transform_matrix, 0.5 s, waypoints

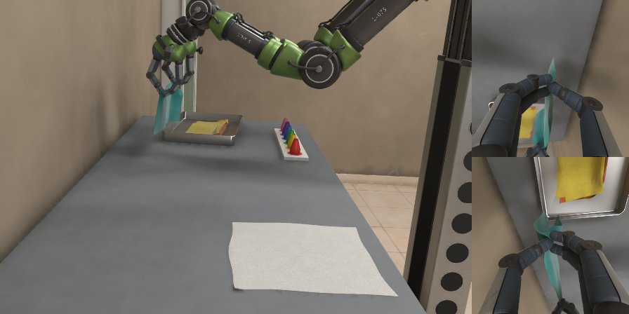R 742 -96 195, 13 0 -99, -99 5 -13, 0, tips 0 -5 142, 12 8 145, -12 6 144. L 741 99 194, 14 0 -99, 99 6 14, 0, tips 0 5 141, 12 -6 143, -12 -7 144. Base. Camera 465 1389 397, 5 -96 -28, -100 -7 5
right matrix: -0.053 -0.990 0.134 0.742 -0.999 0.054 0.004 -0.096 -0.011 -0.133 -0.991 0.195; gripper: 0.000; thumb: 0.000 -0.005 0.142; index: 0.012 0.008 0.145; middle: -0.012 0.006 0.144
left matrix: -0.056 0.989 0.139 0.741 0.998 0.057 -0.001 0.099 -0.009 0.138 -0.990 0.194; gripper: 0.000; thumb: 0.000 0.005 0.141; index: 0.012 -0.006 0.143; middle: -0.012 -0.007 0.144
base: 0.000 0.000 0.000

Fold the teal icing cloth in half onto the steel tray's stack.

right matrix: -0.053 -0.990 0.134 0.742 -0.999 0.054 0.003 -0.097 -0.010 -0.134 -0.991 0.195; thumb: 0.000 0.016 0.129; index: 0.012 -0.010 0.136; middle: -0.012 -0.010 0.136
left matrix: -0.056 0.989 0.139 0.741 0.998 0.057 -0.002 0.099 -0.010 0.139 -0.990 0.194; thumb: 0.000 -0.014 0.130; index: 0.012 0.008 0.136; middle: -0.012 0.009 0.136
base: 0.011 -0.130 -0.006
